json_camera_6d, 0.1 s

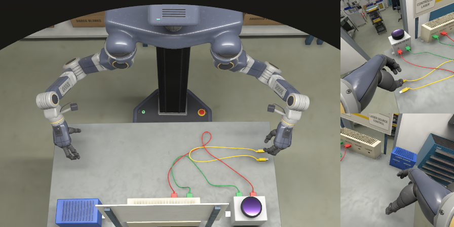R -392 128 1817, 37 37 85, -1 92 -40, 96, tips 15 -12 123, 23 106 124, 6 106 125, -10 40 69, -21 38 63. L 408 133 1814, -37 36 85, 1 -92 40, 21, tips 15 -29 124, 24 -65 125, 6 -65 125, -10 -40 66, -22 -39 60. Base. Camera 1866, 0 -40 -92
{"right": {"position": [-0.392, 0.128, 1.817], "rotation": [0.928, -0.140, -0.346, -0.010, 0.918, -0.397], "gripper": 0.096, "thumb": [0.015, -0.012, 0.123], "index": [0.023, 0.106, 0.124], "middle": [0.006, 0.106, 0.125], "ring": [-0.010, 0.040, 0.069], "little": [-0.021, 0.038, 0.063]}, "left": {"position": [0.408, 0.133, 1.814], "rotation": [-0.928, -0.155, -0.339, 0.009, -0.918, 0.396], "gripper": 0.021, "thumb": [0.015, -0.029, 0.124], "index": [0.024, -0.065, 0.125], "middle": [0.006, -0.065, 0.125], "ring": [-0.010, -0.040, 0.066], "little": [-0.022, -0.039, 0.060]}, "base": [0.000, 0.000, 0.000]}

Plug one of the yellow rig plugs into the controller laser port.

{"right": {"position": [-0.384, 0.128, 1.818], "rotation": [0.928, -0.140, -0.346, -0.009, 0.918, -0.397], "gripper": 0.082, "thumb": [0.015, 0.000, 0.124], "index": [0.023, 0.091, 0.125], "middle": [0.006, 0.094, 0.125], "ring": [-0.010, 0.041, 0.066], "little": [-0.021, 0.039, 0.059]}, "left": {"position": [0.408, 0.133, 1.814], "rotation": [-0.928, -0.155, -0.339, 0.009, -0.918, 0.396], "gripper": 0.021, "thumb": [0.015, -0.029, 0.125], "index": [0.024, -0.065, 0.125], "middle": [0.006, -0.065, 0.125], "ring": [-0.010, -0.040, 0.066], "little": [-0.021, -0.039, 0.059]}, "base": [0.000, 0.000, 0.000]}
